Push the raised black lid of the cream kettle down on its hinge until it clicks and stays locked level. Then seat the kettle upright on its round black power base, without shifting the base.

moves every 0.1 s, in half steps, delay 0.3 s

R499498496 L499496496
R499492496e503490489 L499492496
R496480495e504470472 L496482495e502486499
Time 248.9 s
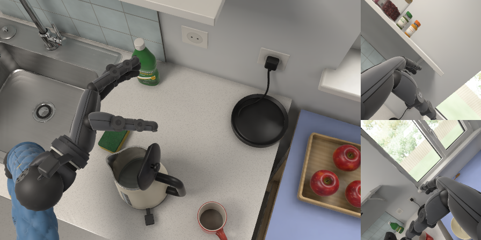C567 R542665202450516585586501551096t517487622i529606624m506607625r482607621e550729116 L474636316595507529528509405096t517513622i529394624m506393625r482393621e398698304

R496466495e502452461 L494466494e502474499
R496454495e500440462 L496452493e497458499
R497448497e500432468 L499446496e488444495
R499446496e500434475 L499446496e486442494
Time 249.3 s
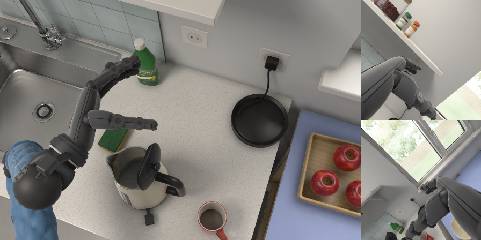C567 R542662202450516585586501551096t517487622i529606624m506607625r482607621e551726113 L474633316595507529528509404096t517513622i529394624m506393625r482393621e398696304

R501452496e498446482 L499454496e491452497
R501460497e495454485 L499458498e493458498
R499458498e495452485 L499456498e493458498
R497456497e495450485 L497454497e495458497
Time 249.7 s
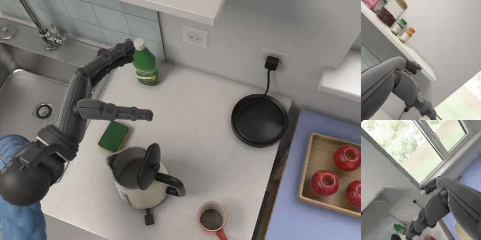C567 R542651202450516585586501551096t517487622i529606624m506607625r482607621e551711106 L474622315595507529528509405096t517513622i529394623m506393625r482393621e396684303

R499456496e495448485 L499456496e497458499
R499456496e496448482 L501456496e497456499
R499460496e496450482 L499458496e504464501
R501472497e494460481 L499470498e521484506
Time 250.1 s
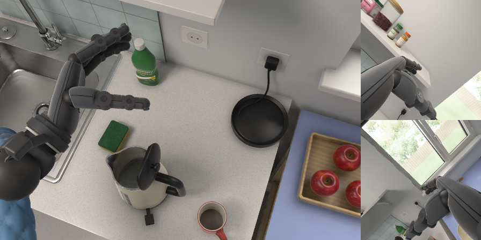C567 R542642202450516585586501551096t517487622i529606624m506607625r482607621e550699103 L474613315595507529528509405096t517513622i529394623m506393625r482393621e394674302

R501486497e495476485 L501486497e523500507
hold
hold
hold
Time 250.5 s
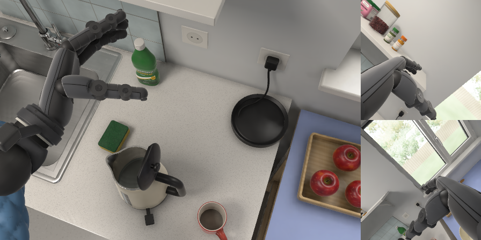C567 R542635202450516585586501551096t517487622i529606624m506607625r482607621e549688099 L474605315595507529528509405096t517513622i529394623m506393625r482393621e396667303

hold
L502508499504498501500r500501500
L511524507511496501500t500498501i500502501m500503500r500503500
L524548517519494500500t500493502i500504501m500502500
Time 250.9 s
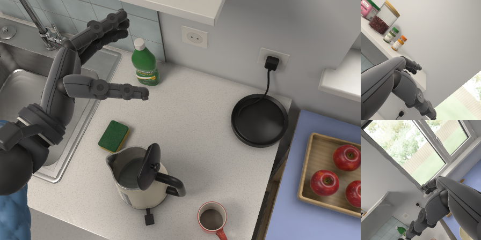C567 R543635202450516585586501551096t517487622i529606623m506607625r482607621e549688098 L475606316595507529528509405096t517513622i529394623m506393625r482393621e398668303

L531570524526490502500t500498501i500502501m500502500
L533586525530486503500t500496501i500503501m500501500r500503500e526626469
L535592523531484505500t500490502i500507502m500504500r501506500
L533596517530482507500t500498500i500503500m500502500r500502500
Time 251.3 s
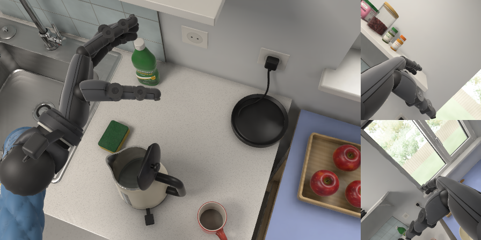C567 R543635202450516585586501551096t517487622i529606624m506607625r482607621e549687098 L479614319594504533531519407096t517509623i529397624m506395625r482396621e406680304

L531600511528480508500t500496500i500503500m500505500r500505500e490594442
L530604503525478511500i500501499m500505500r500505500e488580443
L527604493521476514500t500497499i500503499m500505500e495568445
L524600482516474516500t500497500i500503500m500505500r500505500e504560448
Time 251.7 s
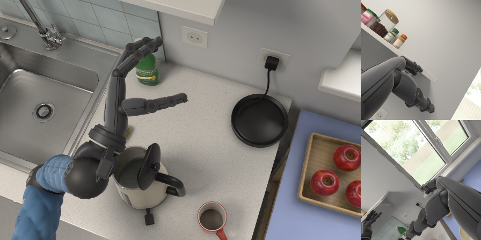C567 R542635202450516585586501551096t517487622i529606624m506607625r482607621e549687098 L486635324589500545541541419087t517503624i528402626m506398625r483400621e409706295

L519598473512472517500t500496500i500504500m500505500r500505500e511554448
L513594462506470519500t500495500i500505500m500505500r500505500e520548450
L506588454500468519500m500505500r500505500e528544451
L502578447495468518500t500496500i500504500m500505500e534542449
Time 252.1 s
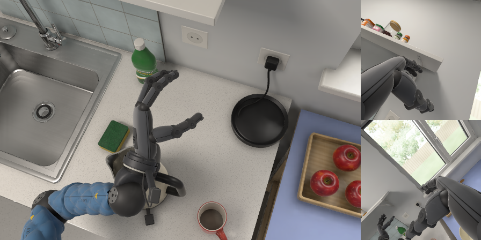C567 R543635202450516585586501551096t517487622i529606623m506607625r482607621e549687098 L492659323579502561549557435079t517500624i528405625m506404624r483407621e407722282

L499570444492468520500t500496500i500505500m500505500r500504500e540540447
L494564443488468521500i500505500m500505500r500503500e546538446
L494560441487470519500t500493500m500502500r500504500e547534443
L493558439487470517500t500499500m500502500r500502500e546530439
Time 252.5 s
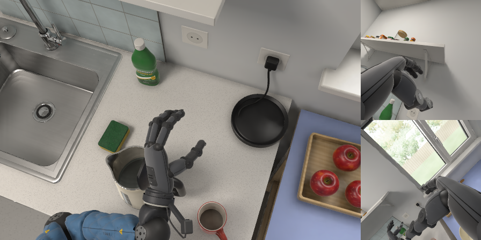C567 R543635202450516585586501551096t517487622i529606624m506607625r482607621e549687098 L493679313561513578554565447068t517495624i527411625m506411624r484412621e411733270

L492556442485470518500t500497500i500503500m500502500r500504500e544526433
L491554446487470517500t500486499i499510500m500506500e539524426
L493548452488474514500t500497500i500504500m500504500
L495536466491482511500t500494500i500504500m500503500
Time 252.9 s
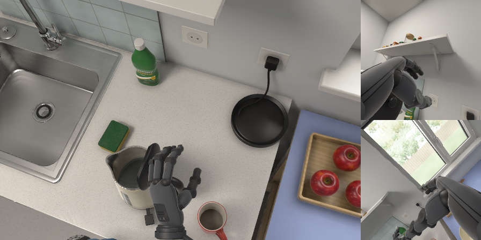C567 R543635202450516585586501551096t517487622i529606624m506607625r482607621e549687098 L491694300539528588557568453060t517490624i527415625m506414625r484416621e420741257

L496520480494488508500t500505500i500498500
L495508491
hold
hold
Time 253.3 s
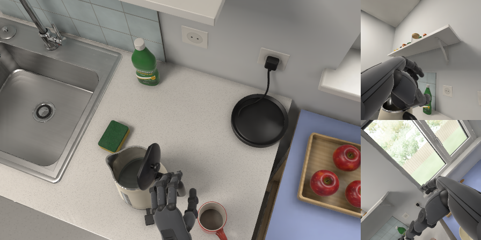C567 R543635201450516585586501551096t517487622i529606623m506607625r482607621e549687098 L489704291520538590557571458047t517483624i526421625m506419625r484418621e427745244

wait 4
L496496501
hold
hold
L497498499
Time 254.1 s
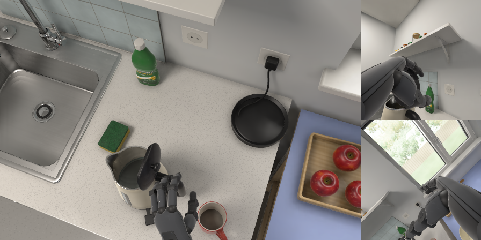C567 R543635201450516585586501551096t517487622i529606624m506607625r482607621e549687098 L489704290518539590557571458052t517487623i527420625m506419625r484418621e427745242

L496498499
L486500502499498498500
L475500508
L460502513499498496500
L447504519498496492500e458502494
L440504521498492486500e462506479
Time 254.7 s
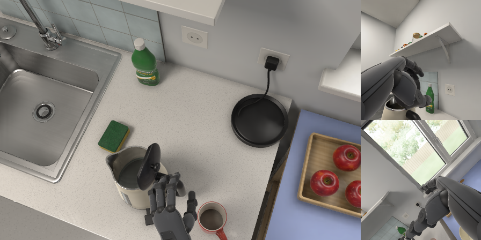C567 R543635201450516585586501551096t517487622i529606623m506607625r482607621e549687098 L488704291518539590558570458052t517487623i527420625m506419625r484418621e427745242

L440502521496490480500e471506476
L442506523496488474500
L445510524494486468500
L448518521493484466500
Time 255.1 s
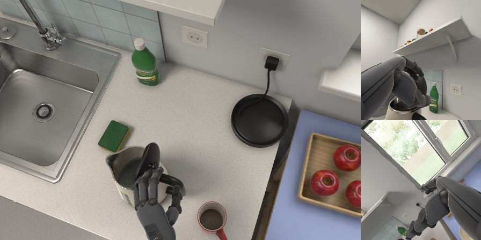C567 R543635202450516585586501551096t517487622i529606624m506607625r482607621e549687098 L478706295518539590563566459052t517487623i527420625m506419625r484419621e418746241

L452526520493484466500
L459528515495486470500
L468530512496488474500
L480526509496490480500
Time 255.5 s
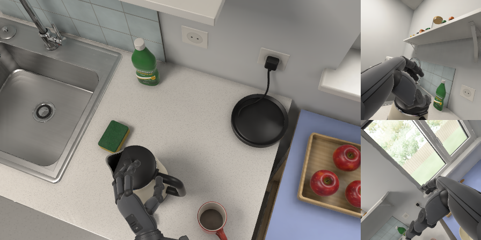C567 R543635202450516585586501551096t517487622i529606624m506607625r482607621e549687098 L466708300518539590580548463052t517487623i527420625m506419625r484419621e413746237

L487522504498492486500
L492516502499496490500
L494512502498498492500
L496506499
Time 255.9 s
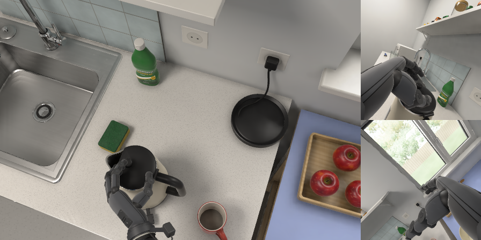C567 R543635202450516585586501551096t517487622i529606624m506607625r482607621e549688098 L459715303517539590591529470052t517487623i527420625m506419625r484419621e411746233

hold
L499494496e504500507
L503484489499500498500e511500507
L519478469500504494500e525502494
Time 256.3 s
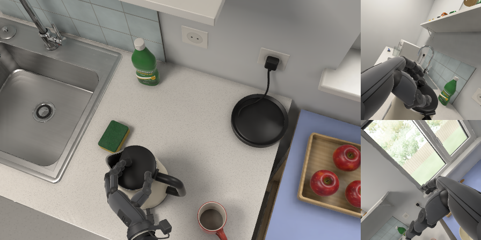C567 R543635201450516585586501551096t517487622i529606624m506607625r482607621e549687098 L458718304518539590593524472052t517487623i527420625m506419625r484418621e410746232

L540482449499508492500e538504480
L554488439499510490500e541504472
L558496437498512488500e538502469
L556516446500514485500e522502470
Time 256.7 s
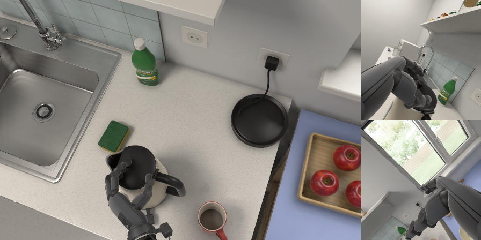C567 R543635202450516585586501551096t517487622i529606624m506607625r482607621e549687098 L460716301519539590593522470052t517487623i527420625m506419625r484418621e413746232

L554538464500514485500e503502478
L540562494498512488500e483500493
L526576517499510490500e468498519
L515578527499510492500e465498528
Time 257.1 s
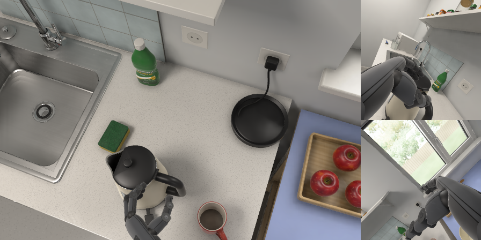C567 R543635201450516585586501551096t517487622i529606624m506607625r482607621e549688098 L473716287531537587592513462052t517487623i527420625m506419625r484418621e420747225

L511570528498508492500e473498519
L507550521498506494500
L504528511
L501512504
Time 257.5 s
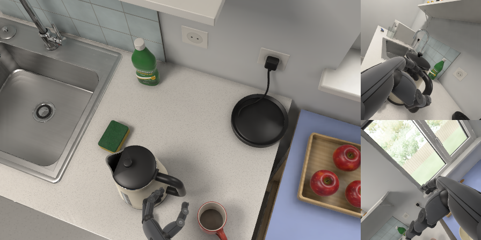C567 R543635201450516585586501551096t517487622i529606624m506607625r482607621e549688098 L481731289541535585589506455052t517487623i527420625m506419625r484419621e414747227

hold
L497498499
hold
hold
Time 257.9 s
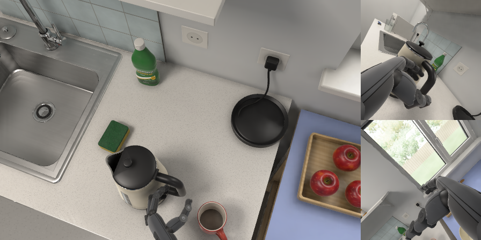C567 R543635201450516585586501551096t517487622i529606624m506607625r482607621e549687098 L483739292544534583588504453052t517487623i527420625m506419625r484419621e412747228

hold
hold
L499496498
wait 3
L507504515
L517510528500502500500t500499500r500502500
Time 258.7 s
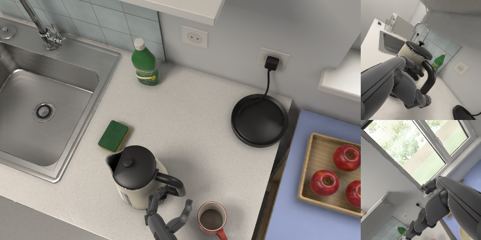C567 R543635201450516585586501551096t517487622i529606624m506607625r482607621e549687098 L483739292544534583588503452052t517487623i527420625m506419625r484419621e412747228

L521510533501502504500t500495500i500503500m500501500
L520510531503502510500t500498500i500502500m500502500r500502500
L519514526504506518500t500495500i500503500r500504500
L514518519504508524500t501485498i499508499m500505499r501506500
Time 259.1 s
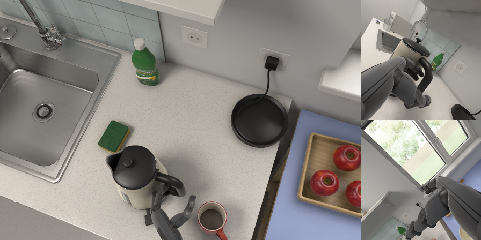C567 R543635201450516585586501551096t517487622i529606624m506607625r482607621e549687098 L486741296544534583588504452051t517487623i527420625m506419625r484419621e414747230

L508516512505508528500t500496500i500505500m500505500r500504500
L503514510505508530500t499497500i500505500m500505500r500505500e493496525
L498512507505510528500i500499501m500504501r500504500
L497510505504510526500t499498500i500499500m500505500r500505500
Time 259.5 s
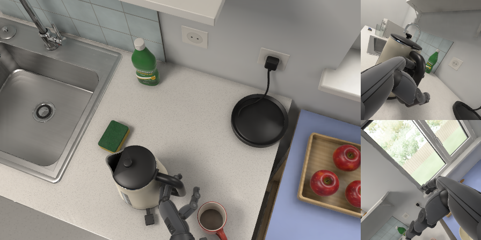C567 R543635202450516585586501551096t517487622i529606624m506607625r482607621e549687098 L490745301542538582584519449036t518477623i526426624m506423624r485424621e416747234

L497506503503508522500t500497500m500505500r500504500
L495500504501506516500t501496499i500506499m500501499r500504500
L495496504501502508500t502485497i499512498m500503499
L495492504t503474492i499518496m500506498
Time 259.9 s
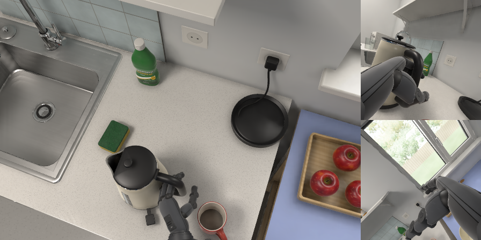C567 R543635202450516585586501551096t517487622i529606624m506607625r482607621e549687098 L489748303539544581574537444033t516477623i526425625m506429625r485430621e414746239

Lt503471488i499518494m500508497
Lt502481491i499512496
Lt500489495i499509498m500506499r500506500
Lt500491497i499507500
